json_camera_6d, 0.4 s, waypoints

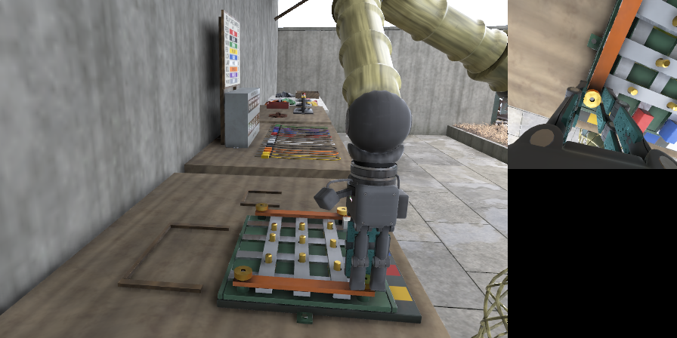R 170 158 576, 0 97 25, 4 -25 97, 27. Base. Camera 373, 1 -97 -26
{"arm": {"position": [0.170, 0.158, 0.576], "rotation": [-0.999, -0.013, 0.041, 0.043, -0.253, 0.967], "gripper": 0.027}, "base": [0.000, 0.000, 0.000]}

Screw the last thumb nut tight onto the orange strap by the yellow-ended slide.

{"arm": {"position": [0.172, 0.157, 0.576], "rotation": [-0.571, -0.211, 0.794, 0.821, -0.146, 0.552], "gripper": 0.000}, "base": [0.000, 0.000, 0.001]}
